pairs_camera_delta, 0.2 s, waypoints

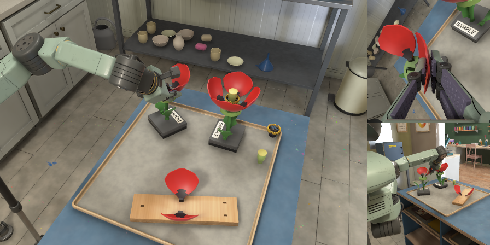R -35 -87 969, 39 10 92, 33 91 -24, 6. Base. Camera 816, 0 -72 -70

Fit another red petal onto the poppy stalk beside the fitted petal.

position x=+1 y=-6 z=+6 rotation rx=-5.5 ry=-0.4 rz=-0.3 grip=+1
